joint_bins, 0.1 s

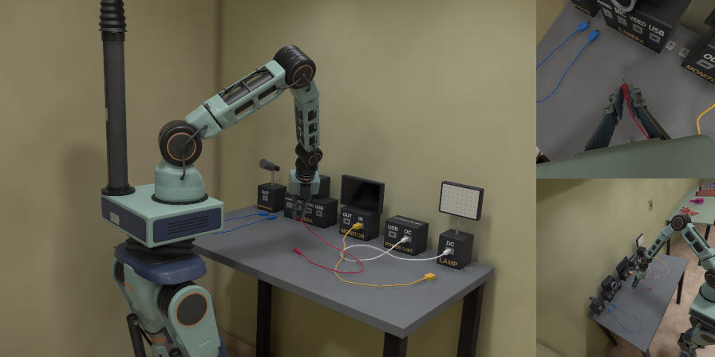R joints 26 53 34 108 0 11 -63, 576 117 92, 28 41 -87, 82 -57 0, 12. Torso joints 436. Base. Camera -739 -1266 687, 63 74 -24, 77 -64 3

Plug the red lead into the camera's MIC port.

107 123 115 131 140 117 147 0 128 128 128 128
